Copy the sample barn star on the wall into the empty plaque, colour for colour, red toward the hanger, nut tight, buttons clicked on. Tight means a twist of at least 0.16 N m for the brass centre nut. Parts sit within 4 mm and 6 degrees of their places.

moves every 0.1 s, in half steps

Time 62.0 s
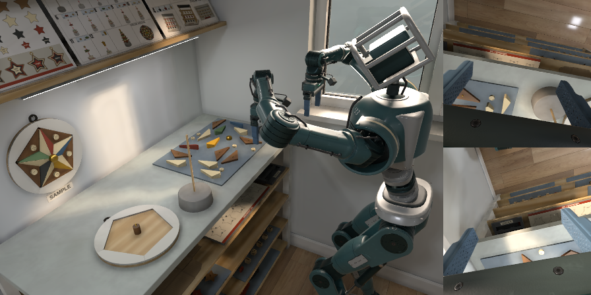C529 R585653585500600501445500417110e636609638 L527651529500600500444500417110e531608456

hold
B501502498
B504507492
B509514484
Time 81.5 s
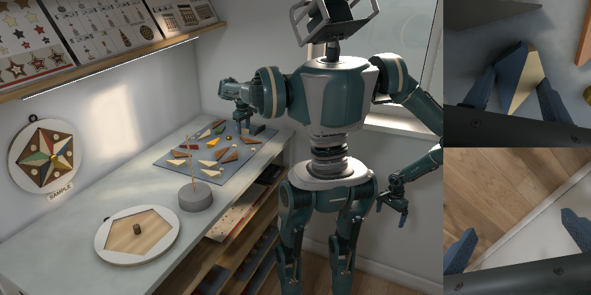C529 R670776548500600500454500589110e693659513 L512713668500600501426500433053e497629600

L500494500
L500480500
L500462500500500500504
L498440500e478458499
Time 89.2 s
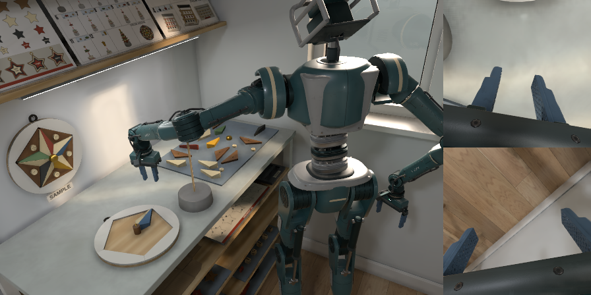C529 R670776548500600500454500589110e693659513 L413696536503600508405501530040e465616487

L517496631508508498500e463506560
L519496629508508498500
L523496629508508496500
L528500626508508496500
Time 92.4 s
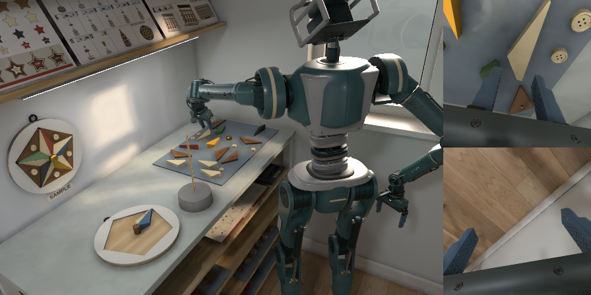C529 R670776548500600500454500589110e693659513 L464702664521593531416500554040e469622580

L504548492
L502550494
L502534498502502502494
L500518500
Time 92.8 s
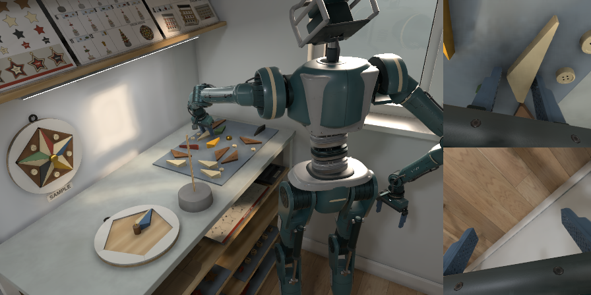C529 R670776548500600500454500589110e693659513 L464711663520593531416500554040e471627581

L500504500500500500500
L500500500500500500494
L500500500500500500500
L500500500500500500494
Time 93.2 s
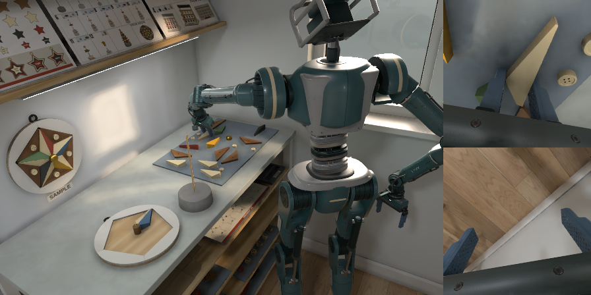C529 R670776548500600500454500589110e693659513 L464712663520593532416499555029e471628581

hold
L500500500
L500496500
L500480500
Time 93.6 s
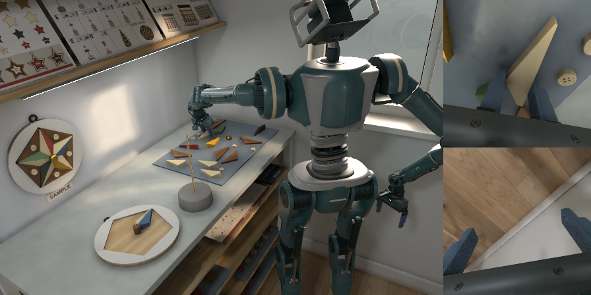C529 R670776548500600500454500589110e693659513 L465711663520593532416500555028e471628581

L500460500
L504446500
L518444501e484456493
L548462500500502500500
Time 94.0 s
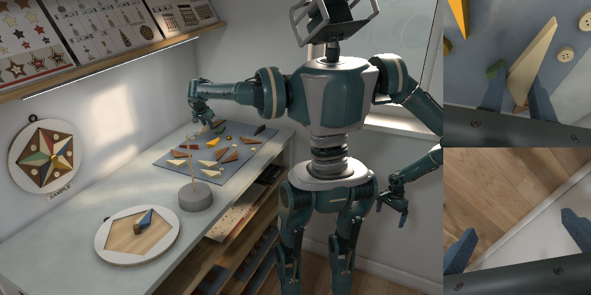C529 R670776548500600500454500589110e693659513 L467700663520593532416499555028e467620579

L578480500500504500500
L600488499500504500500
L614486500500504498500e509472516
L620486498500506498500e517468525
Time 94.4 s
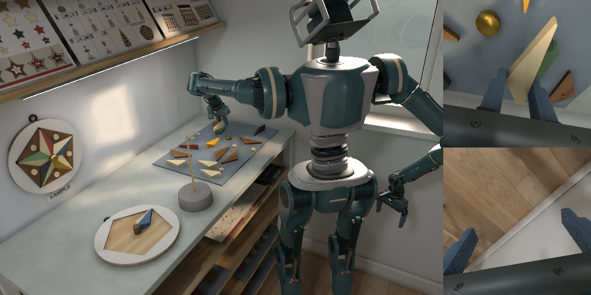C529 R670776548500600500454500589110e693659513 L490698663521593531418500557028e468614579

L620488498
L620498498500504500500
L620506498500506500504e532502536
L618514498500506498500e540508540
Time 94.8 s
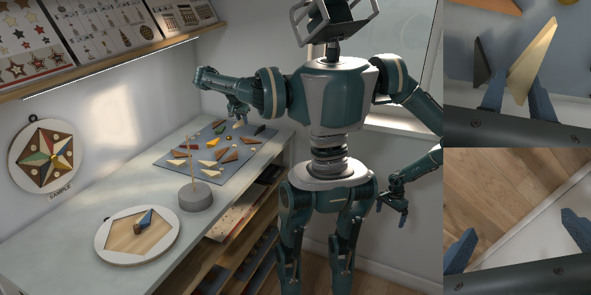C529 R670776548500600500454500589110e693659513 L512697663522593530420499560028e474610586

L616518498500504498500
L616518498500504498500
L610516498500504500500
L584512498500504500500e550500535
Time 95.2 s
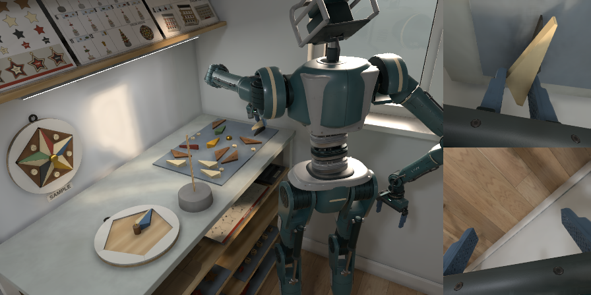C529 R670776548500600500454500589110e693659513 L540701662523593529422500563028e485612596

L552508499
L524504499
hold
hold
hold
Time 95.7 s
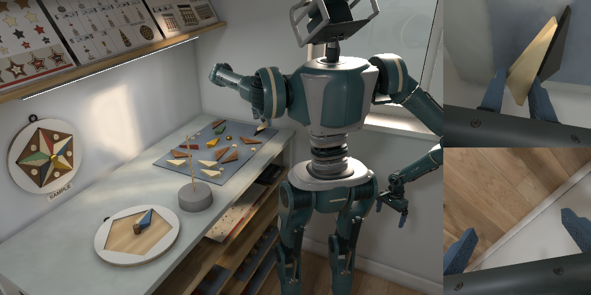C529 R670776548500600500454500589110e693659513 L544702662524593529423500563028e490612599

L500526502
L498550502500502500500
L498550502
L498532502
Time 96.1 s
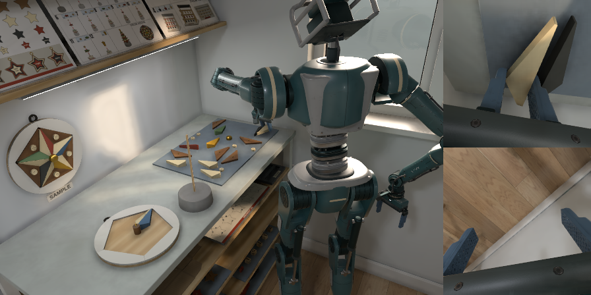C529 R670776548500600500454500589110e693659513 L544710663524593529423500564028e492617599

L500514500
L500504498500500500510
L500500500500500500505
L500498500
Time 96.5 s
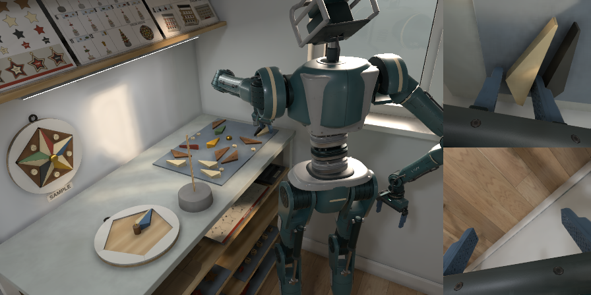C529 R670776548500600500454500589110e693659513 L544712663524593529423500564038e492619600

L500482500
L500464500e494470500
L498450502
L498448502498500502500
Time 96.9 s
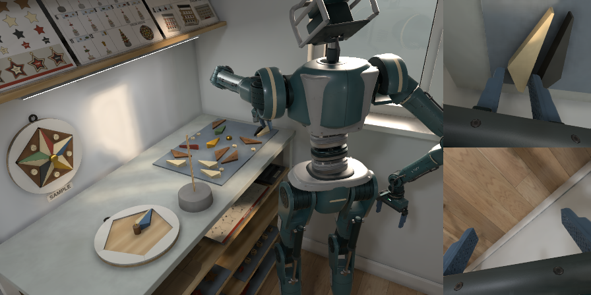C529 R670776548500600500454500589110e693659513 L544707663524593529423500564033e491614599

L494464502492500506500
L490486501487500511540
L486500499483498515540
L482502501477498519540
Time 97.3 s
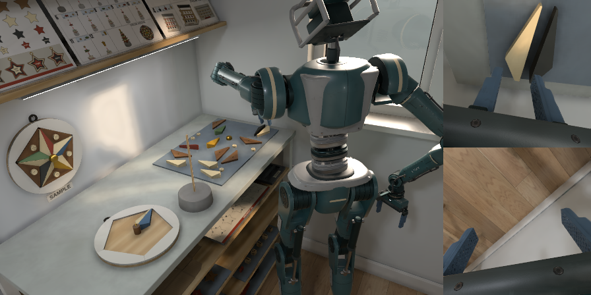C529 R670776548500600500454500589110e693659513 L542701663517596521423500563042e493611600

L476514503469498524538
L474524501465498528500
L482518499477500519500
hold
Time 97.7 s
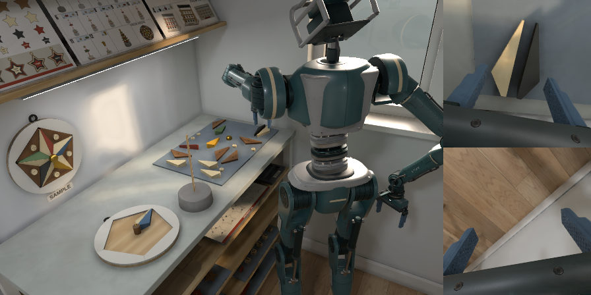C529 R670776548500600500454500589110e693659513 L537704663501600500422501563078e504616605

L498500500500500502500
hold
hold
hold
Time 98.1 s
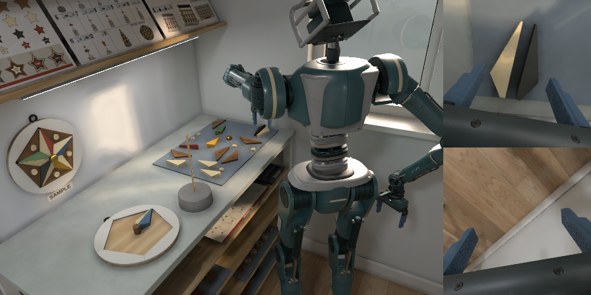C529 R670776548500600500454500589110e693659513 L537704663500600500422500563080e505616605

hold
L500522498
L500542498
L500544498e516522503
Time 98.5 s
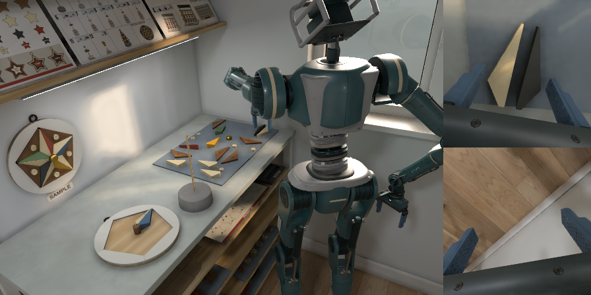C529 R670776548500600500454500589110e693659513 L537710663500600500422500563080e505619605

L500532500e512516501
L500516500
hold
hold
L500500500500500500471
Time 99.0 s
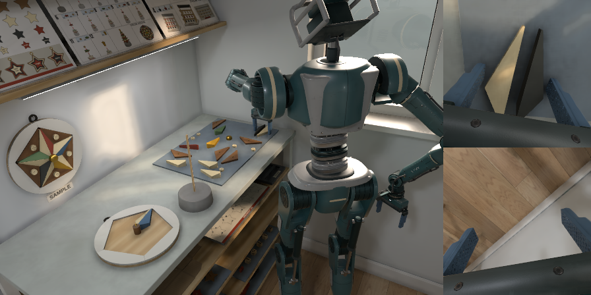C529 R670776548500600500454500589110e693659513 L537713663500600500422500563080e507621605

L500500500
hold
hold
hold
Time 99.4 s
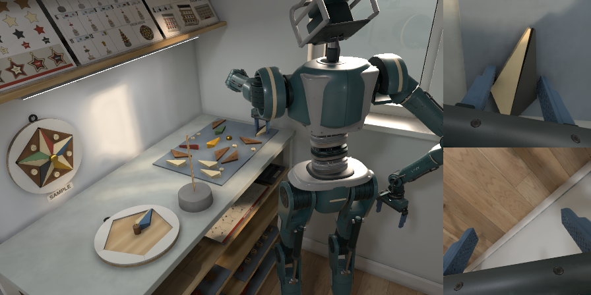C529 R670776548500600500454500589110e693659513 L537713663500600500422500563053e507621605

hold
L500500500500500500494
L500498500
L500494500
L500474502
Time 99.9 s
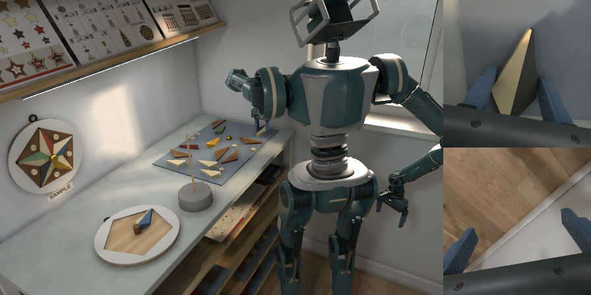C529 R670776548500600500454500589110e693659513 L537712663500600500422500563052e507621605

L500456502500500500504
L500466500
hold
hold
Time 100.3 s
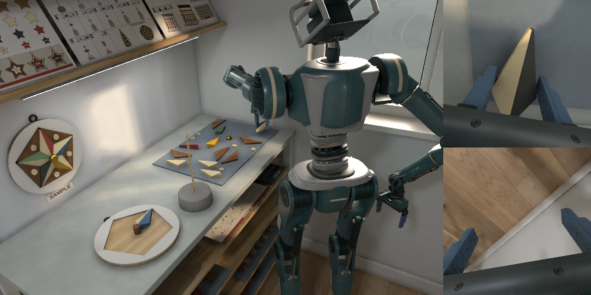C529 R670776548500600500454500589110e693659513 L537706663500600500422500563052e505617605

hold
B499501502
B495504513
B489510530
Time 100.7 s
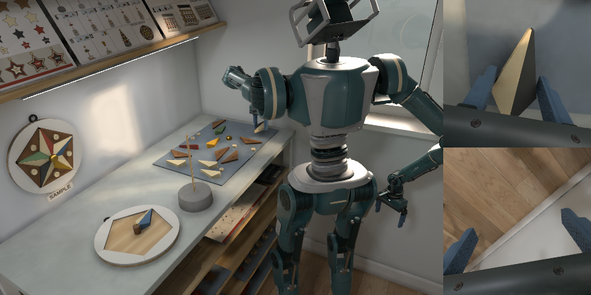C529 R668777549499600500451500587110e693659514 L533706660500600500421500561052e503617603

B484515546
L496498498 B482518553
B483517550
B487512536
